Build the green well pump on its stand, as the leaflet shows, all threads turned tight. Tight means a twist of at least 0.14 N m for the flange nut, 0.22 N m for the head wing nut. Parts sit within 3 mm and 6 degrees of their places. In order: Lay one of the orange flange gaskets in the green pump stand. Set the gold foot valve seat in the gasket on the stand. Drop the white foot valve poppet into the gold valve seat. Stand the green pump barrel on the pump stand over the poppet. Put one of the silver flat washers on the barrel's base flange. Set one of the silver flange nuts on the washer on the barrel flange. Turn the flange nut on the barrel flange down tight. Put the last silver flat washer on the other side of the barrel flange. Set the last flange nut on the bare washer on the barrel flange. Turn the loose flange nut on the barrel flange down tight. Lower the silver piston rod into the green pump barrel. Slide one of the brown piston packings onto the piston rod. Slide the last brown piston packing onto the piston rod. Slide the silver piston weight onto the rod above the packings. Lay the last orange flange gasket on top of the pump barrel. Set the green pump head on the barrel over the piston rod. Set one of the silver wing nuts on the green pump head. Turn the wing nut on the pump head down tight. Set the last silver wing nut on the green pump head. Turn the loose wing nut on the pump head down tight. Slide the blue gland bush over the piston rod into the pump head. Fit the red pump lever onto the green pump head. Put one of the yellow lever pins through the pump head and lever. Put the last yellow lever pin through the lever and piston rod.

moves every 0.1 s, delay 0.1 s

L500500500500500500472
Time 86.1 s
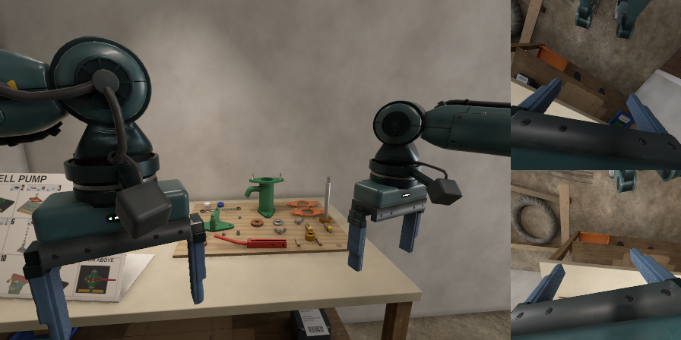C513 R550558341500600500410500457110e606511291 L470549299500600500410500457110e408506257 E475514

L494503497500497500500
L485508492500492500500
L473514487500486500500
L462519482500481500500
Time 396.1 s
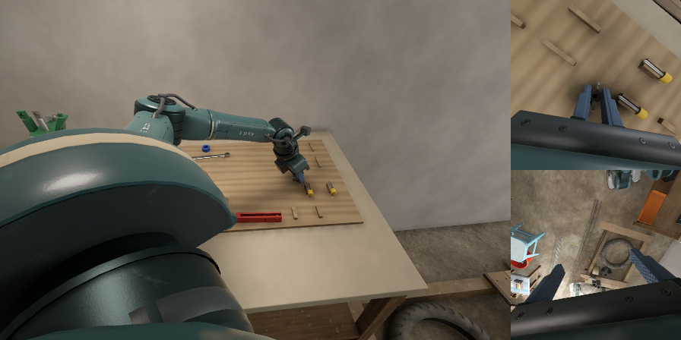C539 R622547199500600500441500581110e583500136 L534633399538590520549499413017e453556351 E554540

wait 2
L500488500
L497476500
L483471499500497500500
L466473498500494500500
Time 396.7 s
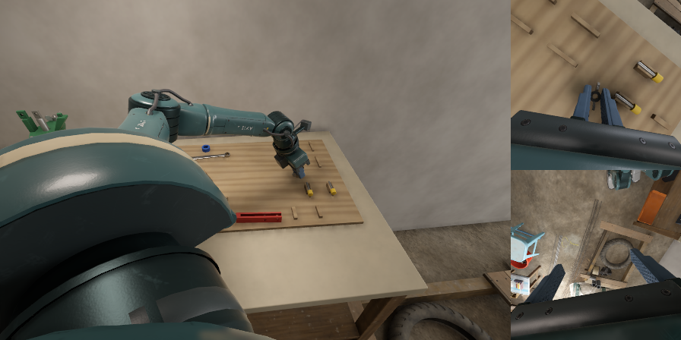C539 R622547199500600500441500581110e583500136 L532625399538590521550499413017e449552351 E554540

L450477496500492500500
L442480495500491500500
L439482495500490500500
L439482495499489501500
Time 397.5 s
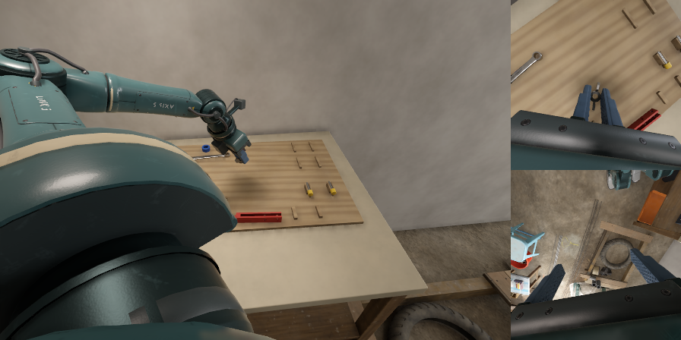C539 R622547199500600500441500581110e583500136 L483609395530590531572500431017e415530331 E554540

L439482495499490500500e472482464
L437482495500490500500
L439482495500490500500
L438482495500489501500
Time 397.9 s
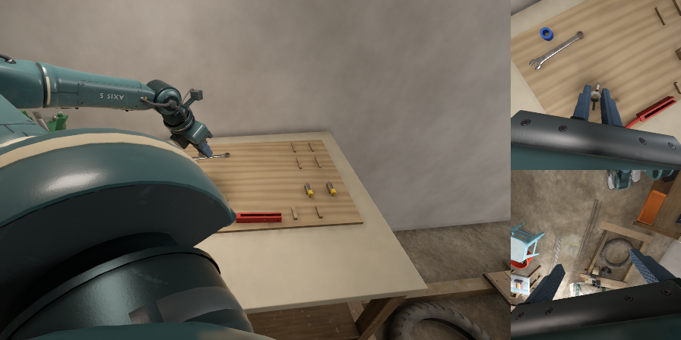C539 R622547199500600500441500581110e583500136 L457601392525590535582499442017e404523315 E554540

L438482494500489501500
L437482494500490500500e486495465
L438482495500490500500e487500467
L439482495500490500500
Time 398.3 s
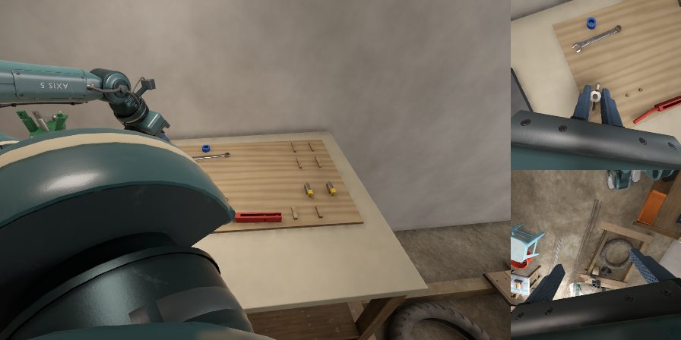C539 R622547199500600500441500581110e583500136 L431593390520590538589500455017e398520301 E554540

L437481495500489500500
L437482494499490500500
L439482494500490501500
L438482495500490501500e496505486
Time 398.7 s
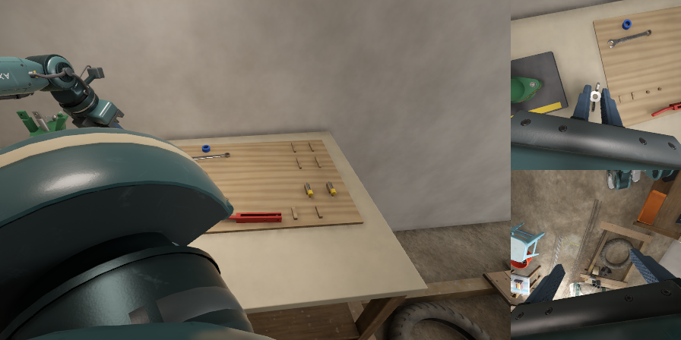C539 R622547199500600500441500581110e583500136 L405586387514590540595500469017e396519291 E554540

L439482495500489500500
L439483494500489500500
L438482494500489501500
L439483495500490501500
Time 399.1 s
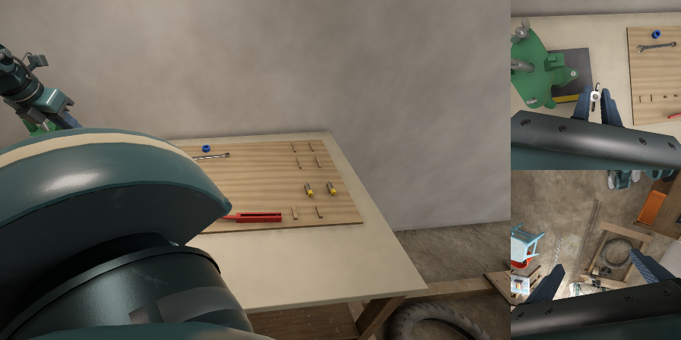C539 R622547199500600500441500581110e583500136 L379578384507590542599500484017e395521289 E554540

L444487495500491500500
L453493496500492500500
L470504498500495501500
L486513499500497501500
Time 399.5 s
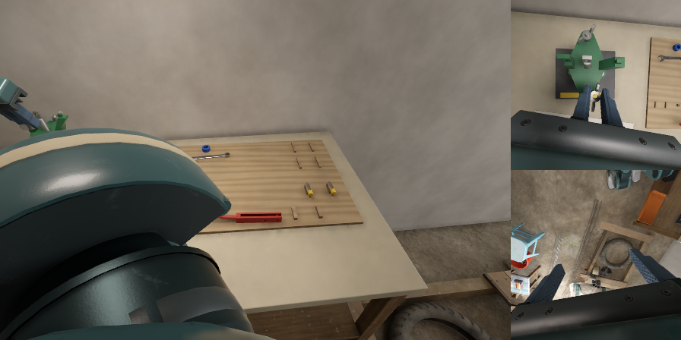C539 R622547199500600500441500581110e583500136 L360575383503590543600499495017e395524294 E554540

L496512500
hold
L501501500
hold
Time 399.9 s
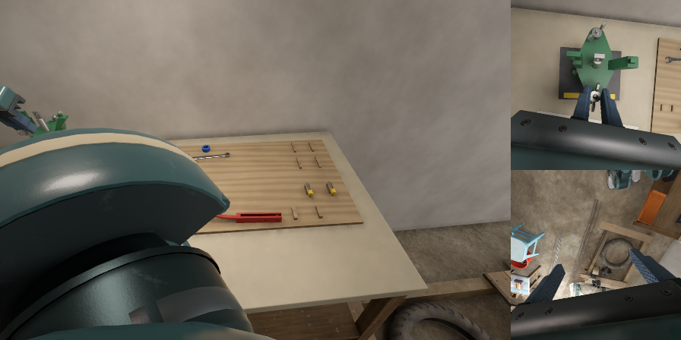C539 R622547199500600500441500581110e583500136 L359579383502590543600500496017e395525294 E554540

hold
L500502500
L500504500
L501505500
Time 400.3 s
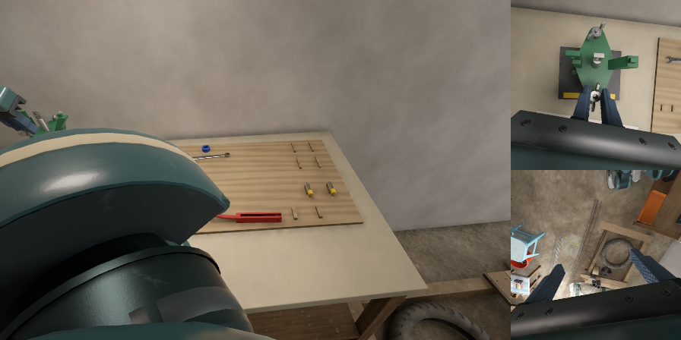C539 R622547199500600500441500581110e583500136 L359579383502590543600500496017e395526294 E554540

L501504501
L500503500
L500503500
L500504500
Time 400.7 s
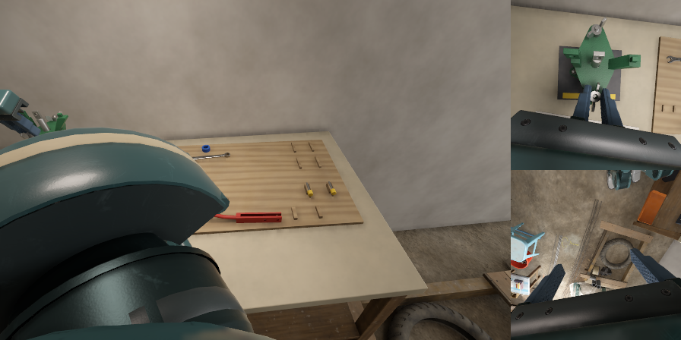C539 R622547199500600500441500581110e583500136 L359581383502590543600500496017e395526294 E554540

L500505500
L500506500
L500506500
L500504500
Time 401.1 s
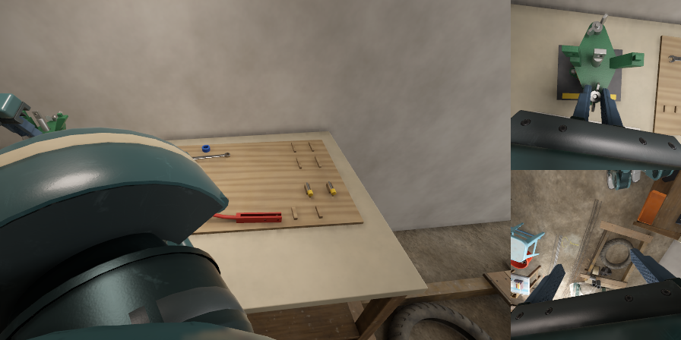C539 R622547199500600500441500581110e583500136 L359583383502590543600500496017e395527294 E554540

L501502500500501499500
L500500500500500500500
L500500500500500500500
hold
hold
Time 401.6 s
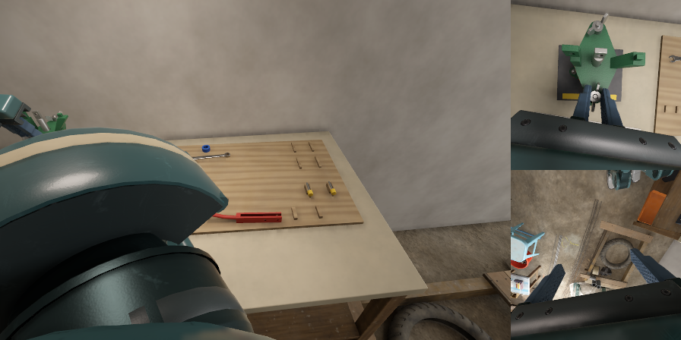C539 R622547199500600500441500581110e583500136 L359583383502590543600500496017e395527294 E554540

hold
hold
L500500500500500500510
L500500500500500499509
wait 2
L501500500500500500507
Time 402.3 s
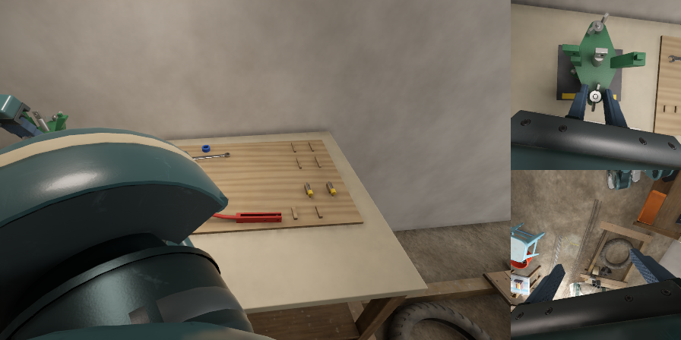C539 R622547199500600500441500581110e583500136 L359583383503590543600499496026e395528294 E554540

L502500499494500501500
L502500498486500501509
L503499498481500501500
L504499497480500501500
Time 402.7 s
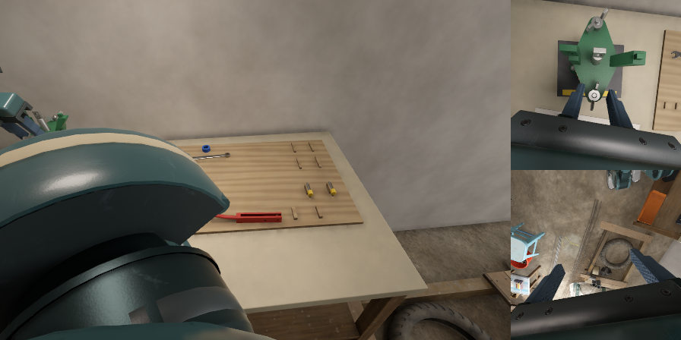C539 R622547199500600500441500581110e583500136 L359583382502595531600499496039e398525303 E554540

L503499498486500501500e511503529
L501500499494500500500e503511512
Le497516501
Le496515499
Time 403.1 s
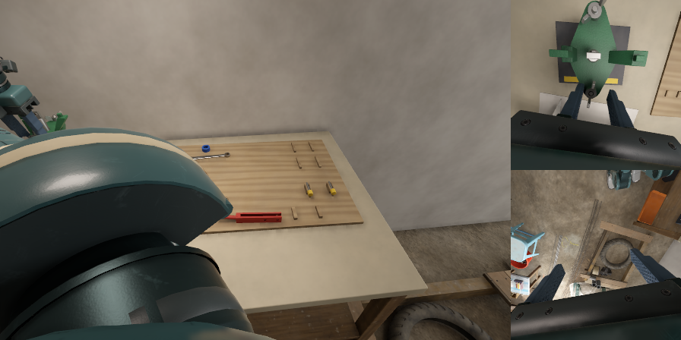C539 R622547199500600500441500581110e583500135 L360583381502599515600499496039e400528310 E554540

Le497516499
L501501500498500500507e501513503
L502500499492500501500e509505519
L502498499486500501500
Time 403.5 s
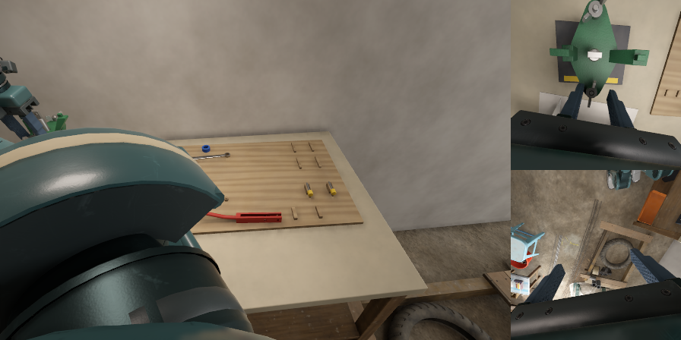C539 R622547199500600500441500581110e583500136 L360583381502599513600499496046e401533313 E554540

L502497506489500501500
L501498512
L501501509e529503534
L501502502e513501515
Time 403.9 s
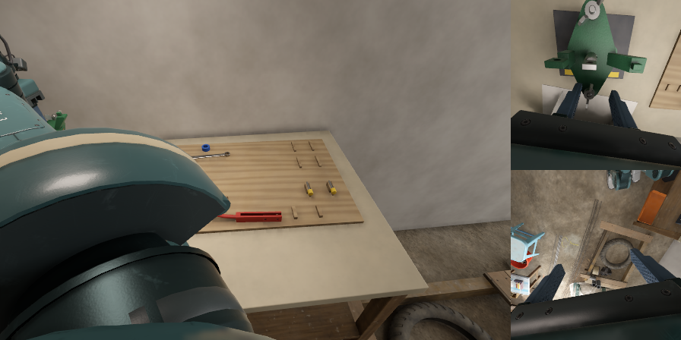C539 R622546199500600500441500581110e583499136 L361582384501600501600499496046e414533331 E554540

hold
hold
hold
hold
hold
